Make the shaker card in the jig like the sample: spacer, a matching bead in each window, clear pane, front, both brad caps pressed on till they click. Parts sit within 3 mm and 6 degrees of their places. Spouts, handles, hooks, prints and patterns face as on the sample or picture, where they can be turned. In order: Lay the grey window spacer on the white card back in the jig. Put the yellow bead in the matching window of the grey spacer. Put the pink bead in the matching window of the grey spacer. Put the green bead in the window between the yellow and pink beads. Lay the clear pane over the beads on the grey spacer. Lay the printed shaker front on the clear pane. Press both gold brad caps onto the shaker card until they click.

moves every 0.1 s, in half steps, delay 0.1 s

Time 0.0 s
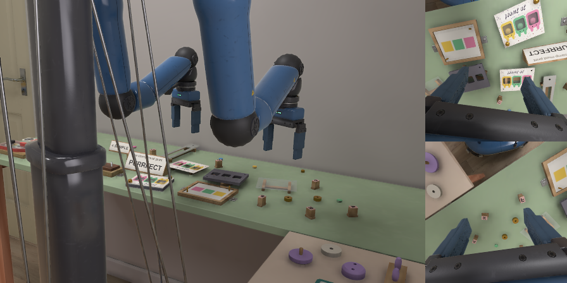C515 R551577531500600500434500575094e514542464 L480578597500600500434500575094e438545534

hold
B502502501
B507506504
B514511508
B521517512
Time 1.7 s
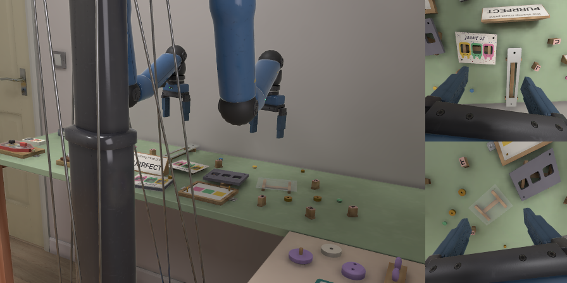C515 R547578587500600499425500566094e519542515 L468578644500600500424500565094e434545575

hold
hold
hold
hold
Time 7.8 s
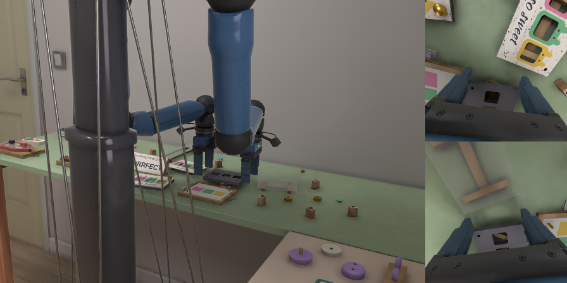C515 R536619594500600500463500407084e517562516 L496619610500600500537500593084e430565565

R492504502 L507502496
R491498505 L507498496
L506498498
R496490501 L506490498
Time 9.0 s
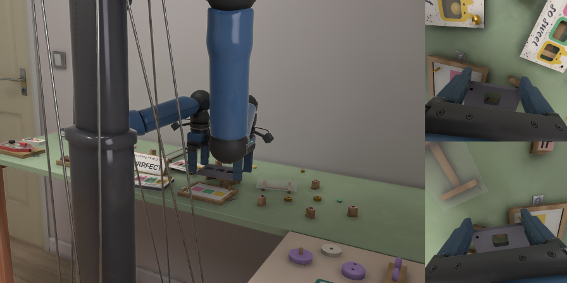C515 R528612580501600500459500409084e513565503 L491612597499600500541500591084e421565560

R461500430501508502500 L473498437499508498500
R470500448 L482498453498506499500
R480498466501502502500 L490498467498504499500
R487498485 L497498482
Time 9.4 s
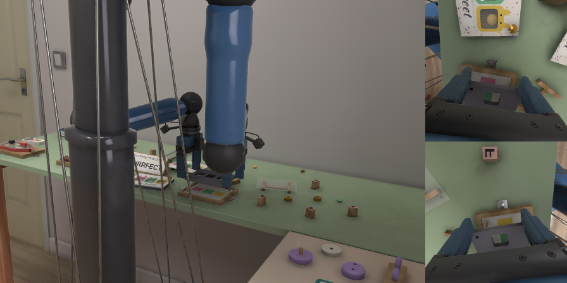C515 R520612565501600500454500411084e510565486 L484612583499600501546500589084e410563558

hold
R496498501501500502500
hold
R497500503 L506502498
R497512503 L506512498
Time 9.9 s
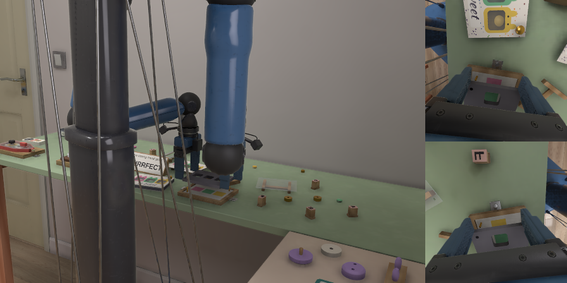C515 R519612562501600500453500412084e510565484 L483612581499600500547500589084e408563558

R497522503 L506520500
R497522503 L504522499
R497518503 L504518499
R497516503 L506516498
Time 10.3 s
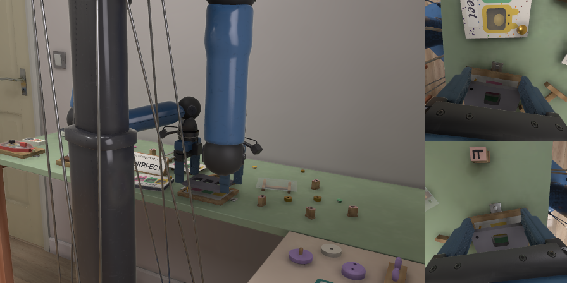C515 R519616562501600500453500412084e510565483 L483616581499600500547500589084e408563558

R496514501 L506514498
R497512503 L506512498
R497512503 L506510498
R497512503 L506510498
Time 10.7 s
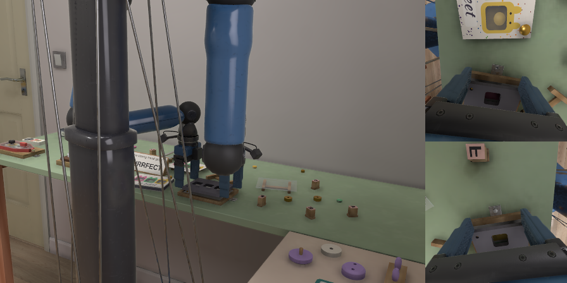C515 R519619562501600500453500412084e510565483 L483619581499600500546500589084e408562558

R497510503 L506510498
R496506501 L506506498
hold
hold
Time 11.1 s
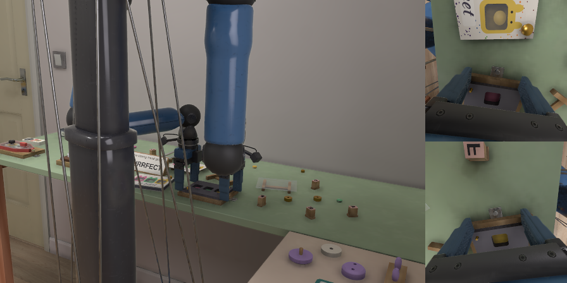C515 R519622562501600500453500412084e510565483 L483621581499600500546500589084e408562558

R504488501501500502460 L497490505499500498460
R511474503501502502460 L490474509499500498460
R516452518501512502460 L487446514499496498460
R516438541504522501500 L485424521499492498500
